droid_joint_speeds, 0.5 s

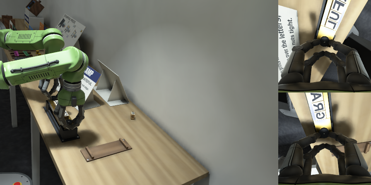R joints -9 -18 37 87 129 135 125, 417 -144 72, 0 -1 -100, 97 23 0, 20, tips 18 -19 146, 18 17 146, -18 5 145, -18 -5 145. L joints -27 -37 48 92 132 131 -160, 321 76 71, -1 0 -100, -76 -65 1, 21, tips 19 18 146, 18 -19 146, -18 -5 145, -18 5 145. Torso joints 792. Base. Camera 442 -907 600, 25 87 -43, 97 -19 18

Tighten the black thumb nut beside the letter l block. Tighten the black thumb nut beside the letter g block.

[0.00, 0.00, 0.03, -0.04, 0.01, 0.00, -0.24, 0.79, -0.003, -0.043, 0.017, 0.002, 0.060, 0.025, 0.000, 0.057, 0.029, 0.000, -0.056, 0.029, -0.03, 0.01, -0.04, 0.05, -0.01, 0.00, 0.28, 0.79, 0.000, 0.044, 0.017, 0.000, -0.061, 0.025, 0.000, -0.057, 0.030, 0.000, 0.056, 0.029, 0.000, 0.000, 0.000, 0.000]
